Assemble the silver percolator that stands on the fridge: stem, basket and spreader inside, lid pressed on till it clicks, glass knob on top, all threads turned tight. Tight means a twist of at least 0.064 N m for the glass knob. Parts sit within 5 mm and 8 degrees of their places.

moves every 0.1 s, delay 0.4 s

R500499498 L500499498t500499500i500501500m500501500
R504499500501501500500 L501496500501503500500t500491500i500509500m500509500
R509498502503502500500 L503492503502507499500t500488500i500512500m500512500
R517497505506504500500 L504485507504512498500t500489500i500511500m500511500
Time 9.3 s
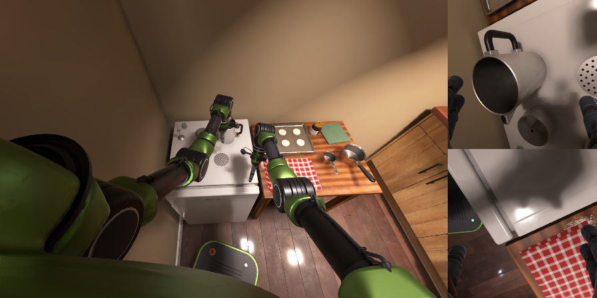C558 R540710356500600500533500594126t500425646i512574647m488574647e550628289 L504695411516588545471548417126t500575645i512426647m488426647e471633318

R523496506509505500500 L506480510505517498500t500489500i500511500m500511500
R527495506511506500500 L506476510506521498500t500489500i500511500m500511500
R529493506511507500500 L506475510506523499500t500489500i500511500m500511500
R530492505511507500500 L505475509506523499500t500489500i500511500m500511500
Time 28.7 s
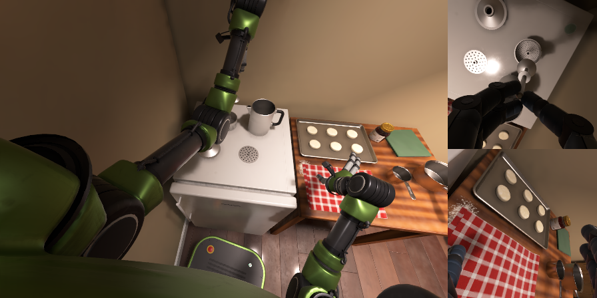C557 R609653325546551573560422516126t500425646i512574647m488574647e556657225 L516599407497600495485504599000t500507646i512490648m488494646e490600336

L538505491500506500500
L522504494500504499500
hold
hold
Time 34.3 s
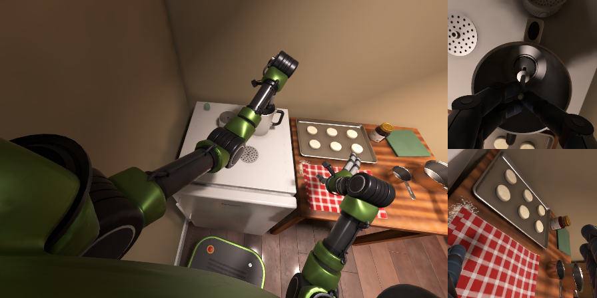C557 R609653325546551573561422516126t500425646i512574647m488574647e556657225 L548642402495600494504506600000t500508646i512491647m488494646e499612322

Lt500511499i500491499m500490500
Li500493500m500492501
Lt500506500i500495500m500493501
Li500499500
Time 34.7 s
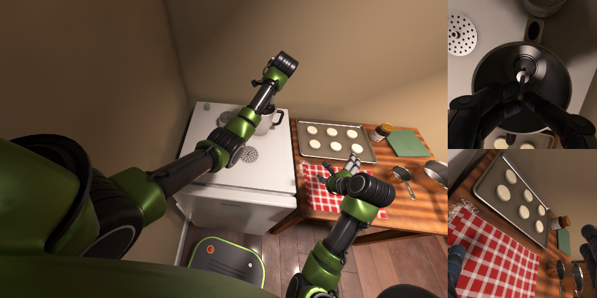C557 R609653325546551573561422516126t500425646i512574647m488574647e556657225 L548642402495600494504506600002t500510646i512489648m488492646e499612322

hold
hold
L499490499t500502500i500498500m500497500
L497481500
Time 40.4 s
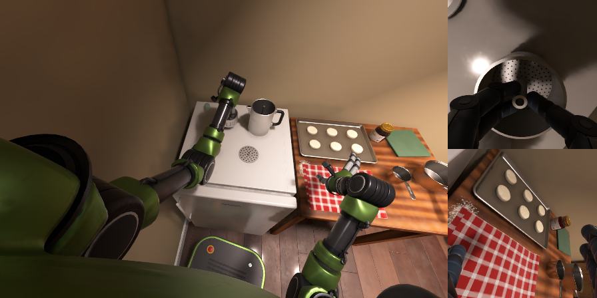C557 R609653325546551573560422516126t500425646i512574647m488574647e556657225 L506659409500600500480500598005t500512645i512490647m488489646e476632317

L520445508499503500500
L529454508499504500500
L539465504499506500500
L548479496499508500500
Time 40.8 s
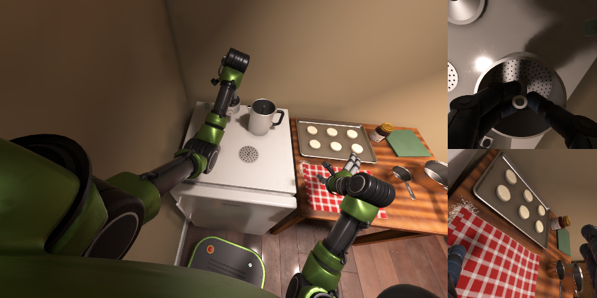C557 R609653325546551573560422516126t500425646i512574647m488574647e556657225 L508638410500600499481501598005t500512645i512490647m488489646e480624324

L554493487499509499500
L555504480500510499500
L554512475500510499500
L547516476500509500500
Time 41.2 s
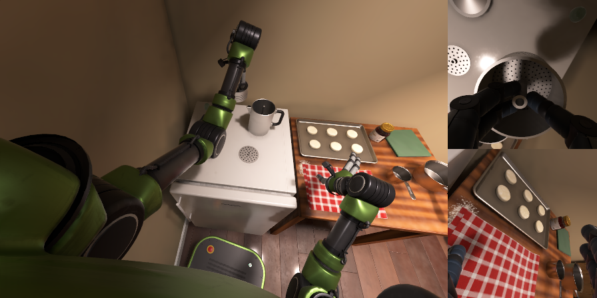C557 R609653325546551573560422516126t500425646i512574647m488574647e556657225 L517621413500600498485502599005t500512645i512490647m488489646e487611331

L537518481500507500500
L523514488
L511508494500502499500
L503502497
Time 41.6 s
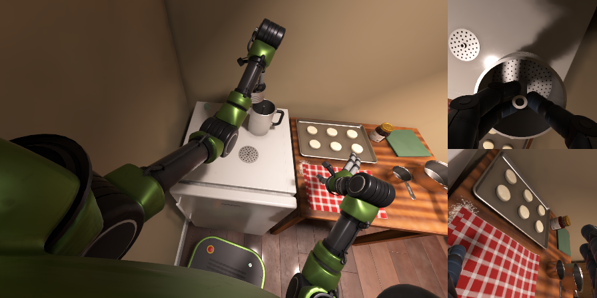C557 R609653325546551573560422516126t500425646i512574647m488574647e556657225 L536621407500600497497503600005t500512645i512490647m488489646e495608328

hold
hold
hold
hold
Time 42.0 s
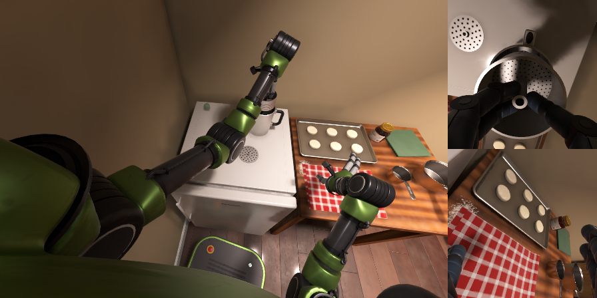C557 R609653325546551573561422516126t500425646i512574647m488574647e555657225 L547626402500600497503503600005t500512645i512490647m488489646e499609325

hold
L498499499
hold
L498499499
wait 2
L499500499500500501500
L499502498500500503500
L499504498500500503500
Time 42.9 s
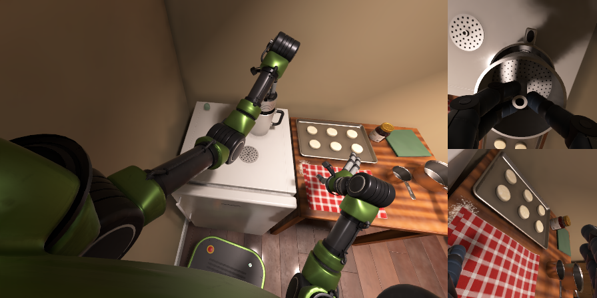C557 R609653325546551573561422516126t500425646i512574647m488574647e556657225 L547627402500600497504503600005t500512645i512490647m488489646e499610324

L499506498
L499506499500500501500
L498506499
L498505499
hold
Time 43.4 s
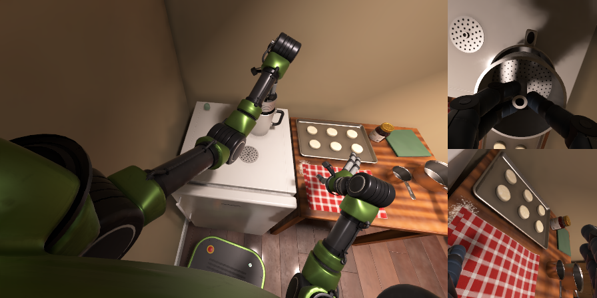C557 R609653325546551573561422516126t500425646i512574647m488574647e556657225 L547628402498600497503503600005t500512645i512490647m488489646e500609324

hold
L499499499
hold
hold
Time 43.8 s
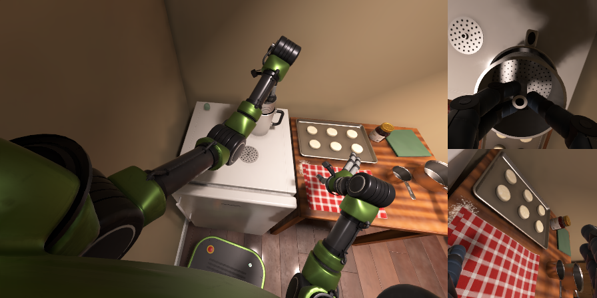C557 R609653325546551573561422516126t500425646i512574647m488574647e556657225 L547630402497600497503503600005t500512645i512490647m488489646e500610324

L499511499
L499524499
L499537499
L499540499
L499535499501500500500
L499525499
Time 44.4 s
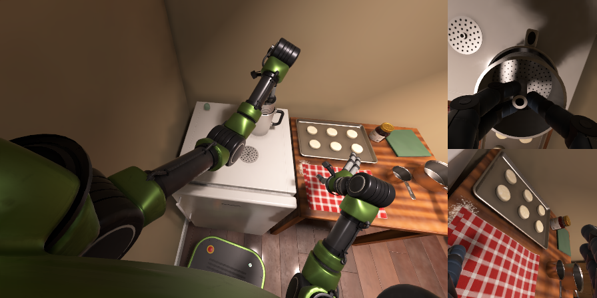C557 R609653325546551573561422516126t500425646i512574647m488574647e556657225 L547632402497600497503503600005t500512645i512490647m488489646e499611323

L499513499
hold
hold
hold
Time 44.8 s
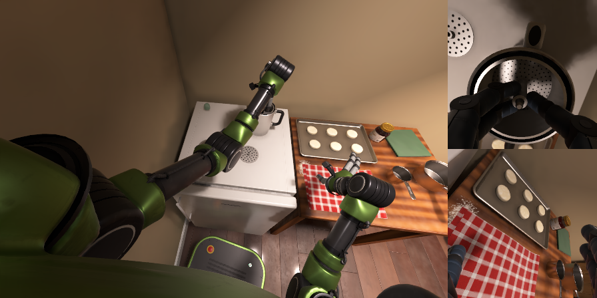C557 R609653325546551573561422517126t500425646i512574647m488574647e556657225 L547645402497600497503503600005t500512645i512490647m488489646e497616321

Lt500496499i500505498m500503499
L499499499t500499500i500502500m500501500
Lt500501500i500499500m500499500
Lt500502500i500498500m500498500
Lt500503500i500496500m500496500
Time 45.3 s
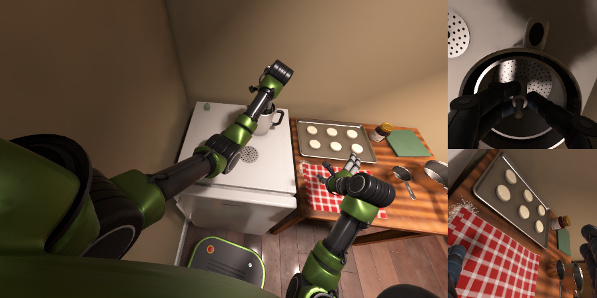C557 R609653325546551573561422516126t500425646i512574647m488574647e556657225 L547648402497600497503503600005t500512645i512490647m488489646e497617320

Lt500503500m500496500
Li500497500
Li500496500
hold
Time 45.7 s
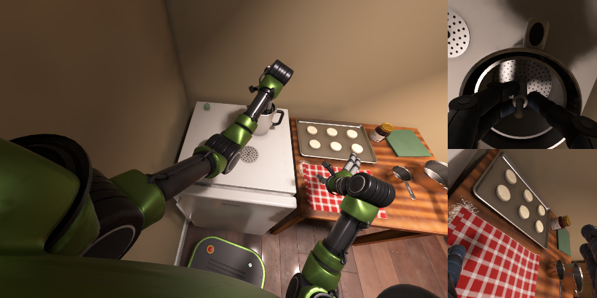C557 R609653325546551573561422516126t500425646i512574647m488574647e556657225 L547648402497600498503503600009t500514645i512489647m488488646e497617320

Lt500501500
Li500499499
hold
hold
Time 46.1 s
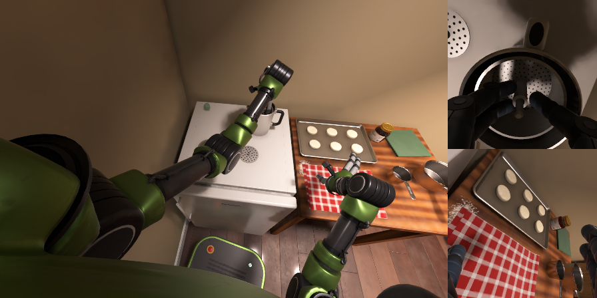C557 R609653325546551573561422516126t500425646i512574647m488574647e556657225 L547648402497600497503503600015t500517646i512485647m488484646e497617320

hold
L499486499
L499473499
L498465496
L495466490
L489471474500501500500
L483476458500502500500
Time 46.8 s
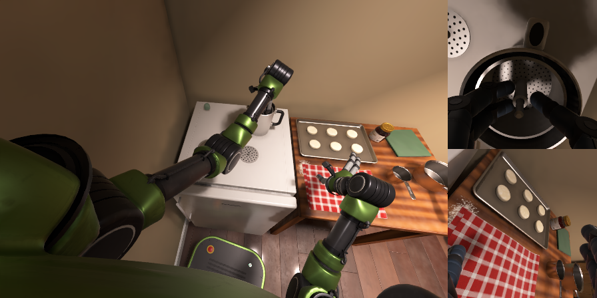C557 R609653325546551573561422516126t500425646i512574647m488574647e556657225 L547647401497600497503503600017t500518646i512483646m488484646e497617320

L478483445500503500500
L475491440500503499500
L476507441500503499500
L477524445500503499500
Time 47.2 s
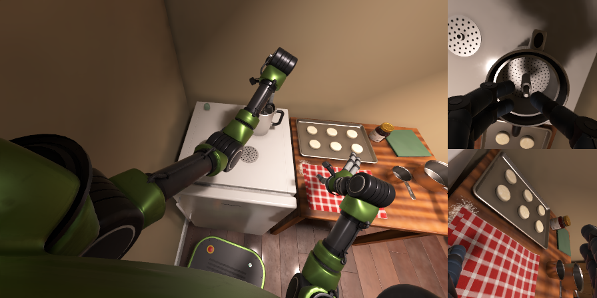C557 R609653325546551573561422516126t500425646i512574647m488574647e555657225 L545635398497600498504502600017t500518646i512483646m488484646e498616320

L481541454
L485553463499502500500
L488560471500502500500
L490561476500502499500
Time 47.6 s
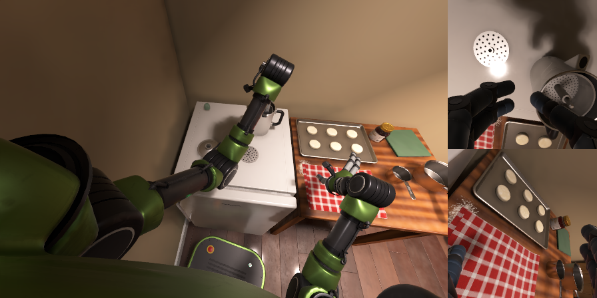C557 R609653325546551573561422516126t500425646i512574647m488574647e556657225 L537632379499600499507501600017t500518646i512483646m488484646e493629310

L492554482
L494543487
L497526493
hold
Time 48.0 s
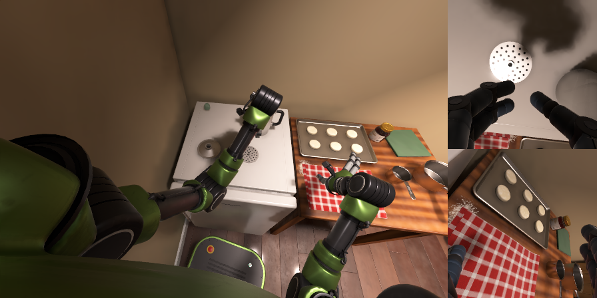C557 R609653325546551573561422516126t500425646i512574647m488574647e556657226 L532649366499600500510500600017t500518646i512483646m488484646e483643296

L499503499
hold
hold
L499513499t500504500i500496500m500495500
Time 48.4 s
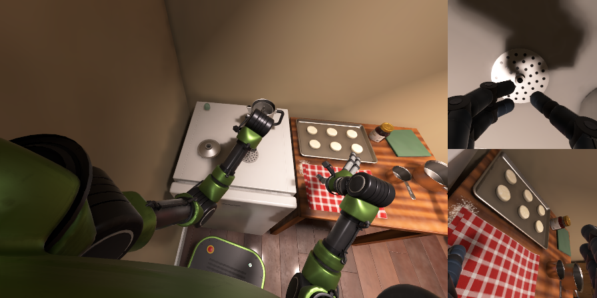C557 R609653325546551573560422516126t500425646i512574647m488574647e556657226 L530665361500600500511500599017t500518646i512483646m488484646e476649288

L499526499501500500500
L498532499m500496500
L499528499
L499518499
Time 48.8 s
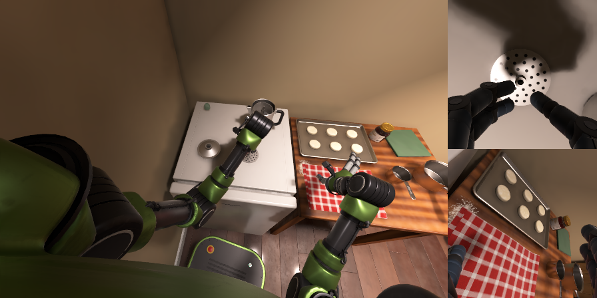C557 R609653325546551573561422516126t500425646i512574647m488574647e556657226 L530666361500600500511500599017t500518646i512483646m488484646e476649287

hold
L499502499
hold
hold
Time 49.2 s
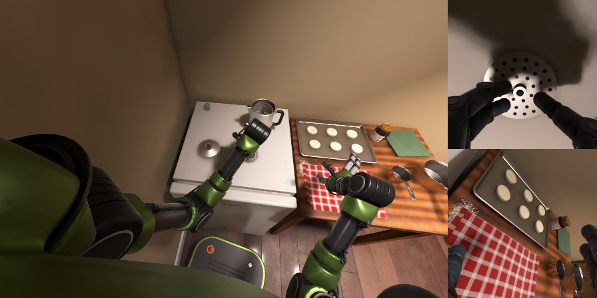C557 R609653325546551573561422517126t500425646i512574647m488574647e556657226 L530675361500600500511500599025t500521646i512479646m488480646e473651284

Lt500495500i500504500m500505500
hold
Lt500495500i500504500
Lt500495500i500504500m500505500
Lt500495500i500504500m500505500
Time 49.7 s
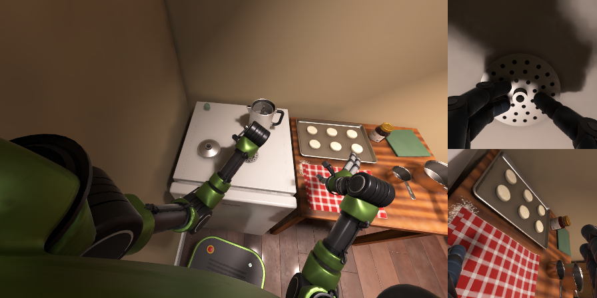C557 R609653325546551573561422516126t500425646i512574647m488574647e556657226 L530677361500600500511500599025t500522646i512479646m488480646e472651284

Lt500495500i500504500
Lt500495500i500504500m500501500
Lt500499500i500504500
Li500504500
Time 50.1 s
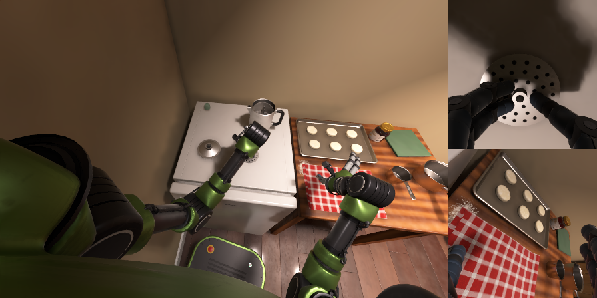C557 R609653325546551573560422516126t500425646i512574647m488574647e556657226 L530677361500600500511500599015t500517646i512483646m488485646e472651284

Lt500498499i500499500
Lt500495498i500501499m500504499
Lt500491497i500504498m500506498
Lt500490496i500506497m500508497
